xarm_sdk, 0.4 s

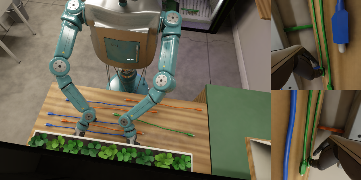R 668 -219 22, 28 -76 -58, 94 33 2, 6, tips 15 31 124, 15 62 125, 6 44 74. L 666 194 24, 26 77 -58, -95 31 -2, 6, tips 15 -31 124, 16 -62 125, 6 -44 74. Base. Camera 742 136 975, -44 -3 -90, -14 99 3
right.set_servo_cartesian([668.3, -218.7, 22.1, 178.3, 54.4, 108.1])
right.set_gripper_position(55)
right.move_thumb(15.3, 31.5, 124.0)
right.move_index(15.4, 61.9, 125.2)
right.move_middle(6.2, 43.5, 74.1)
left.set_servo_cartesian([666.3, 194.3, 23.6, -178.5, 54.5, -106.8])
left.set_gripper_position(55)
left.move_thumb(15.3, -31.5, 124.0)
left.move_index(15.7, -61.9, 125.0)
left.move_middle(6.4, -43.5, 74.1)
base.move(0.0, 0.0, 0.0)

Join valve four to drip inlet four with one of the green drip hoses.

right.set_servo_cartesian([669.1, -218.4, 10.2, 177.8, 56.8, 103.8])
right.move_thumb(15.3, 31.4, 124.1)
right.move_index(15.8, 62.6, 124.9)
right.move_middle(6.1, 43.8, 73.6)
left.set_servo_cartesian([667.0, 194.7, 11.1, -177.8, 56.9, -103.8])
left.set_gripper_position(53)
left.move_thumb(15.4, -31.4, 124.1)
left.move_index(15.6, -62.3, 125.0)
left.move_middle(6.4, -43.6, 73.7)
base.move(-0.2, -0.1, 0.0)
